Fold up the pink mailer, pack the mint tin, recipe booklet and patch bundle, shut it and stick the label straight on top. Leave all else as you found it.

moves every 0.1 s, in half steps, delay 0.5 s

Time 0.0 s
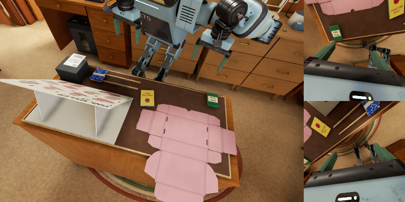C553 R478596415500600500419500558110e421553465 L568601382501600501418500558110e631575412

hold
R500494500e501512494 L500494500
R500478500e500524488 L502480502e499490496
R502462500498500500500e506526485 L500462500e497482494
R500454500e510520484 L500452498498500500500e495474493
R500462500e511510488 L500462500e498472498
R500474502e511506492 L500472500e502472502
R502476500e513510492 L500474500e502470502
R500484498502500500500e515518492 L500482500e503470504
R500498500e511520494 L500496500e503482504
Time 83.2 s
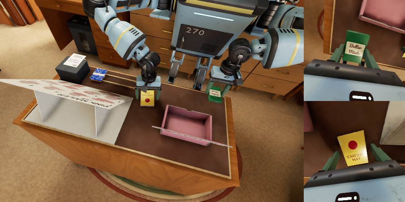C553 R505651368500599490400500499094e450561413 L580626359498599490402500521059e653545351

R500500500500500500497 L446532445498502500500
L472522472
hold
L502502498
hold
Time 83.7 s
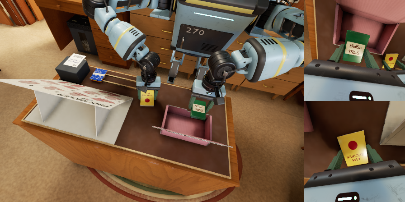C553 R504651368500599490400500499069e450561413 L556627336498600491403500524059e631551350

hold
L500500500
hold
hold
hold
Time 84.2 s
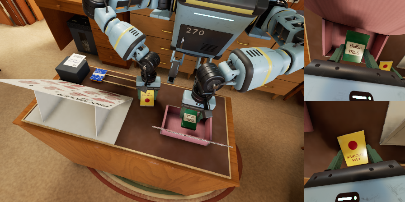C553 R505651368500599490400500499069e450561413 L549631329498599490403500525059e623556350

hold
R500500502
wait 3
L501530508
L502562512
L503578510
L500570502e494536501
L500556500e490526501
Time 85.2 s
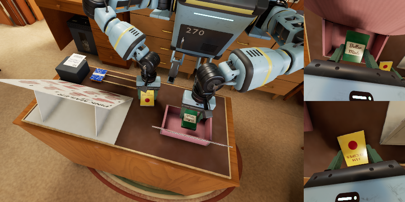C553 R505651368500599490400500499069e450561413 L549631329498599490403500525059e623556350

L500540502e492520501
L500522500e496514501
L500506498500500500513e498504500
hold
hold
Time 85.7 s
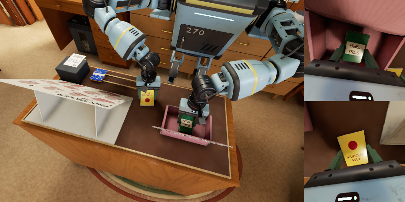C553 R505651368500599490400500499069e450560413 L549648331498599490403500525059e621565350

hold
hold
hold
R500472502 L500466500
R502442502 L500430500500502502500
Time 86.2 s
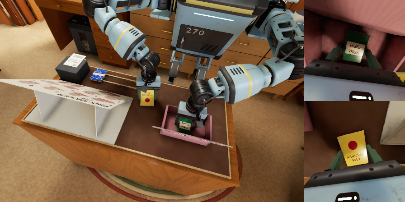C553 R505651368500599490400500499069e450561413 L549651331498599490403500524072e621567350

R507426489500502500500 L506404499498504502500e522440499
R512428472500506500500 L516402500500510502463
R524432440500510500500 L546406494501528504500
R539440416500512500500e551470445 L579414489501548506500
R562456409500514500500e571472428 L597416485499560510500
R581474414500514500500 L601418486499562510500
R592494423500514500500 L601420488501562508500e622482524
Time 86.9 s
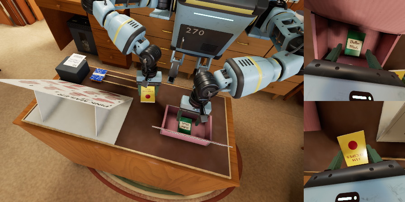C553 R505641368500599490400500499069e449556415 L549639331497599490403500526072e624559349

R599504428498514500500 L601416486499564508500e613484531
R602510431498514500500 L601418488499564510500e602490534
R596512436498514500500 L597422489501562510500
R585510444498512500500 L585430490499554508500
R565508459500508500500 L566450493501542506500
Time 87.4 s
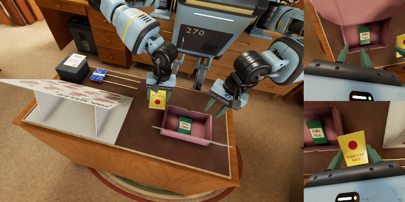C553 R521627346499600490401500512069e468550397 L572613328485599494427493567035e658548352

R533504477 L536472495500524502500
R511502490 L512490498
hold
R498500500498500500500
hold
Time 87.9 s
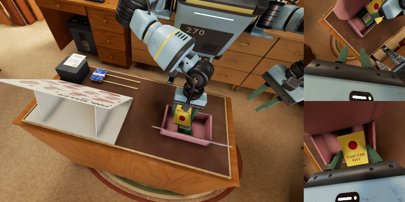C553 R544630330498599490403500523069e489554384 L595594325475597504469489594035e677547359

hold
R500526502
R503552504e507524495
R505562503e509530495
R502554502e509528495
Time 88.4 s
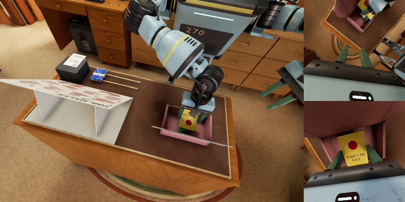C553 R548630327497599490403500525069e495556382 L599590324475597507479488597035e679547360

R500544502e506524497
R500532502e506518497
R500516500
R500506500500500500513
hold
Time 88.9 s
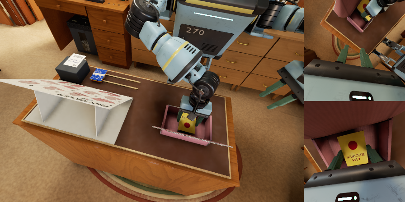C553 R549640327497599490403500525069e496561381 L599590324475597506479488597035e679547360

hold
hold
hold
hold
R500468500
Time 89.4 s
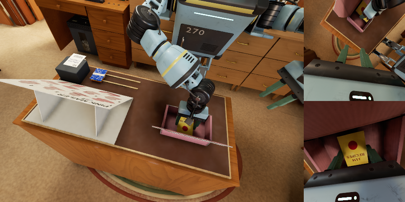C553 R549646328497599490403500525080e497564381 L599590324475597506479488597035e679547360

R498438500
R483426510
R463434525500500500508e452450521
R431458544e422456535
R407488561502500500500e402470548
R397506571502498500500e396488555
R394502569e400488566
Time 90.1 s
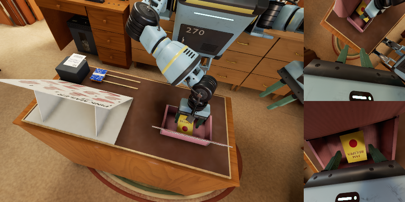C553 R548639328497599489403500525082e495560382 L599590324475597506479488597035e679547360

R395504571e403490574
R397504571e412494579
R396504569e417498586
R394504569e422504594
R394502569e427506603
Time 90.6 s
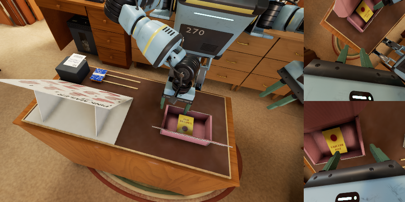C553 R527631342497599489403500524090e469551396 L599590324475597506479488597035e679547360

R397504571502498500500
R397502571
R396502569e447540626
R396504569
R394506569
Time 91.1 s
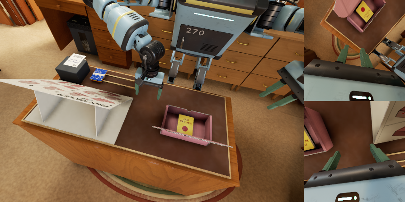C553 R502632359498599489403500524090e451550415 L599590324475597506479488597035e679548360

R396504569
R394502569
R396502569500500502500
R400504566
R413504556
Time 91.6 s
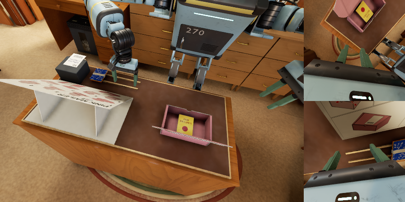C553 R474632378498599489403501523090e436558447 L599590324475597506479488597035e679547360

R433502544
R463502525
hold
R500500500
hold
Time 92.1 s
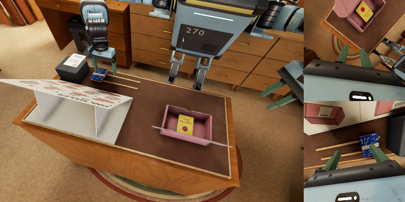C553 R444634398498599489403500523090e436570481 L599590324475597506479488597035e679548360

R500504500500498502500
R498530500504496512500
R498558500505494520496
R498570498502496516500
R494564499
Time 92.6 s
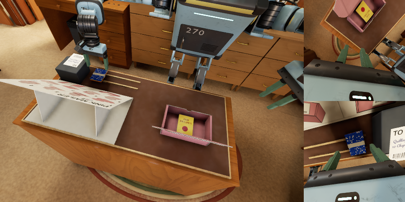C553 R437634403498599490403500523090e437571485 L599590324475597506479488597035e679548360

R494538499
R494514499
hold
hold
R500498500500500500474
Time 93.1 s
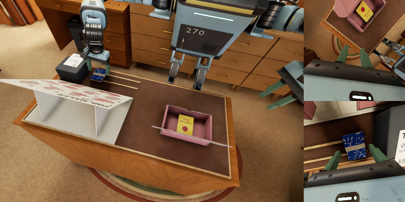C553 R437646403488599492403489520086e436570480 L599590324475597506479488597035e679548360

hold
hold
hold
hold
hold
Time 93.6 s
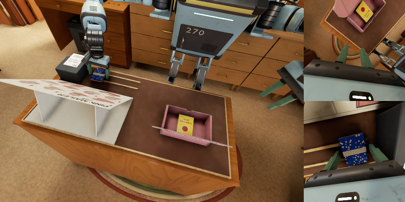C553 R435649402488599492403489520086e436570480 L599590324475597506479488597035e679548360

R505472503
R510444503
R529436490
R549444475502500498500
R574460451
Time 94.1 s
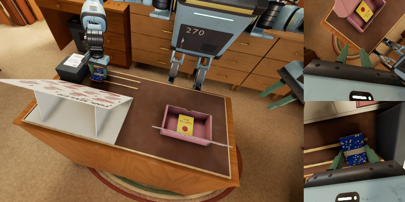C553 R435649402488599492403489520062e436570480 L599590324475597506479488597035e679548360

R592476435500502498500
R601484430499502496500
R601482430e497470389
R603482429499500496500e508468382
R603482429e518470380
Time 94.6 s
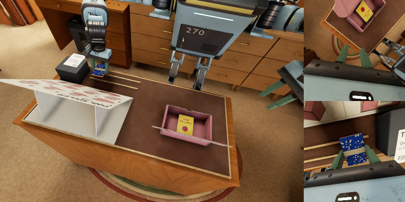C553 R443636399488599492402490520062e435568476 L599590324475597506479488597035e679548360

R603484429499502496500e528472379
R603484429
R601482428497502496500
R605482427
R601486430499502496500e564484396
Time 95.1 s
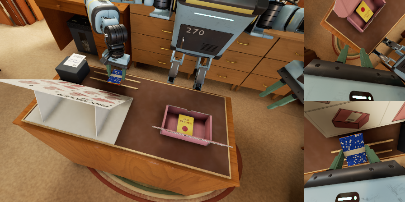C553 R470631380490599492402492521062e436561445 L599590324475597506479488597035e679547360

R603488429e569486404
R603494429497500496500e578494408
R606504431497500496500e581502416
R605510429
R604516431500502498500
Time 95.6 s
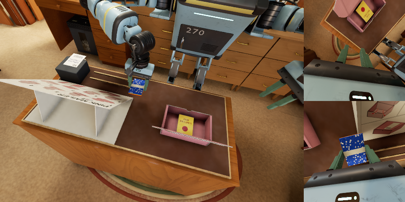C553 R495627363492599491403495522062e445557421 L599590324475597506479488597035e679548360

R602516433497502496500
R600516436e598520446
R585514444498500498500e591516457
R565510457498500498500e571510472
R535508475
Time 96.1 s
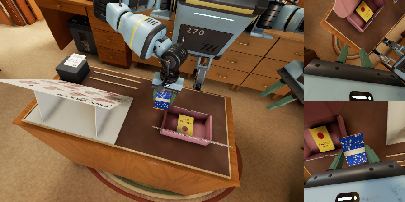C553 R526627342495599491403497523062e472557392 L599590324475597506479488597035e679548360

hold
hold
hold
hold
hold
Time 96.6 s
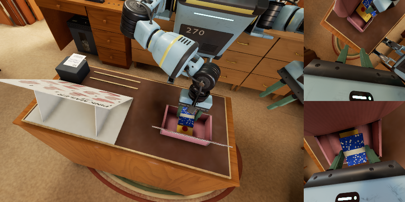C553 R548630328497599490403500524062e493561382 L600590324475597506479488597035e679547360

R499524496
R499546492
R499556494
R500546498
R500536500
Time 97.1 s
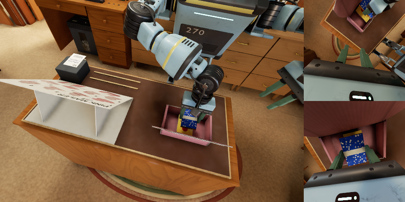C553 R549630327497599490403500524062e493561382 L599590324475597506479488597035e679547360

R500528500
R500516502
R500506500500500500516
hold
hold
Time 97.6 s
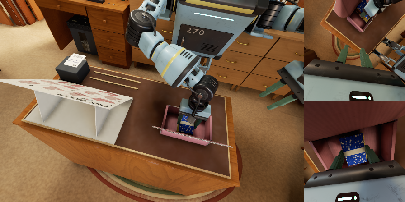C553 R548641326497599490403500524062e494567382 L599590324475597506479488597035e679547360

hold
hold
hold
R500466500 L477502481497508505500
R498436500500498500500e488458504 L452506460493516509522
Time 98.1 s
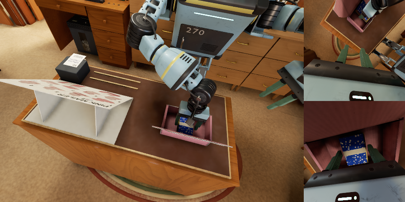C553 R548644326497599490403500524078e495570382 L599590324475597506479488597035e679547360

R487430508498482498500 L430508445490522514500
R476448517495462497460 L419510437486526518500e433512469
R467470523491444495460 L410510430485528520500e423516468
R462492530491436495460 L407512428484528518500e415520471
R460498530491432495460 L409512428484528518500e408524474
R460500532491430495460 L412510429484528518500e403528481
R460500532491432495471 L425508442486524516500e410522488
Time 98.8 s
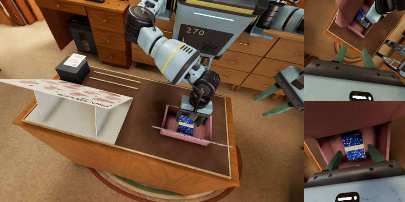C553 R548634327498599489402500519078e492563382 L591591317470595505490491599054e672549356

R460498532489432493500 L441504456490518514500
R461502536489430493500 L468506474493510507500
R460502534491432495500
R467498527492442497500
R475500522494454497500
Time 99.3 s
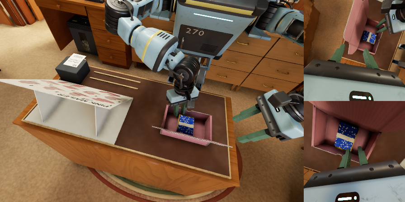C553 R538630335511598483408503462015e473562391 L567594298455589504516504599057e648555349

R486500512496474499500
R495500505
hold
hold
R500520502e503502495 L488518500
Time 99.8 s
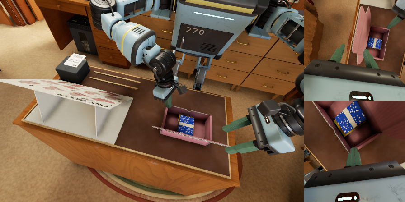C553 R527630343525596485446501416000e458565403 L559595292450586503525511596057e637557348

R498538502 L476538501
R498540502 L468550502
R500530500500502500500 L470544504
R500518502 L478536517502500500500
R498514502 L490522528504500499500
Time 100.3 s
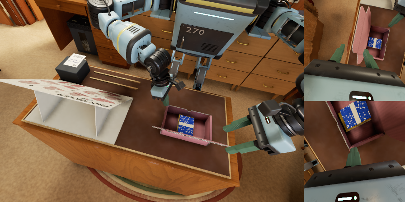C553 R526630345528595486456500410000e456566405 L559595292449586503524511596057e637558348

L501508536506500499500e530496498
L510496543508500499460
L512488547508502499460
L513490549508502499460
L512490547508500497460
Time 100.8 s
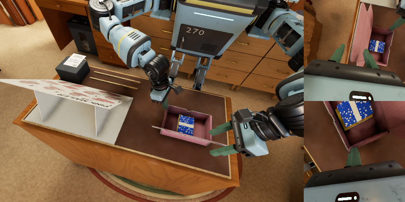C553 R525636345528595485455499411000e456569405 L552606295450586504525510596057e634563348

L510490545508500497471
L506494527506500499500
hold
hold
hold
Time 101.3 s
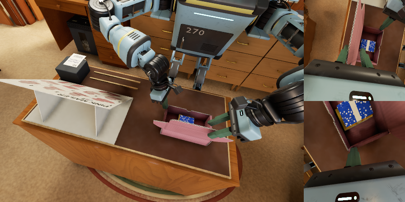C553 R525636345528595485455499411000e456569405 L554605306451586509525504597029e643562348

hold
hold
hold
hold
L498498498
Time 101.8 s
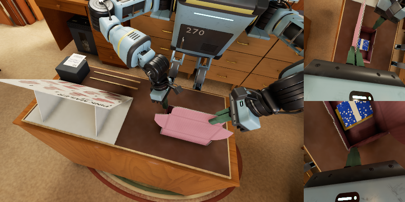C553 R526636345528595485455499411000e456569405 L556604312452587512525500597002e647561348

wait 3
L501502504485500506500e527492502
L501506510467500511500
L504506518455500512500
L503508520449500513500
L502510516447500513500
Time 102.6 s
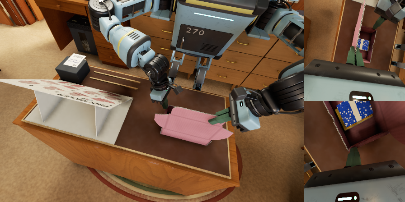C553 R526636345528595485455499411000e456569405 L556604312452587512525500597002e646561348

L502512514447500513500e546490514
L502514512449502513500e534494511
L502516512453502512500e529520508
L499516510455502512500e523558505
L499516510451502513500e523594507
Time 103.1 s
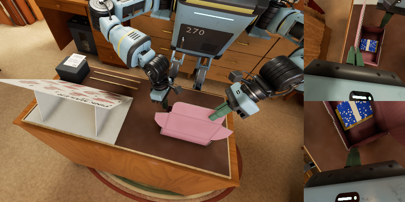C553 R526636345528595485455499411000e456569405 L557604316443579478523540589002e662559351

L499516510449502513500e520618513
L501514506445500514500e517634524
L498514500443500514500e511642537
L500514498442498516500e507644552
L500514498440498516500e501644564
